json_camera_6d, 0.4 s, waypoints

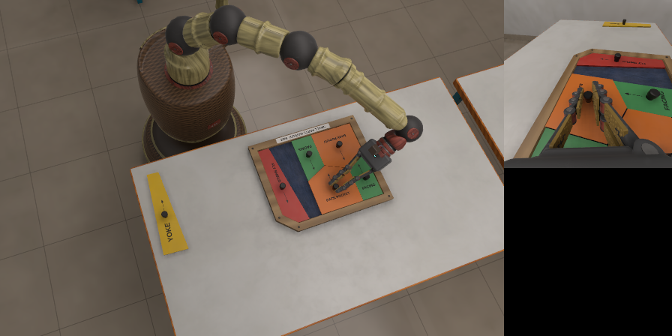R 280 54 1392, -72 63 31, -56 -78 27, 18. Base. Camera 1346, 6 -36 -93
{"arm": {"position": [0.280, 0.054, 1.392], "rotation": [-0.410, -0.019, -0.912, -0.565, -0.780, 0.270], "gripper": 0.018}, "base": [0.000, 0.000, 0.000]}

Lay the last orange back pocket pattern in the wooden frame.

{"arm": {"position": [0.281, 0.054, 1.395], "rotation": [-0.410, -0.018, -0.912, -0.564, -0.780, 0.270], "gripper": 0.000}, "base": [0.000, 0.000, 0.000]}
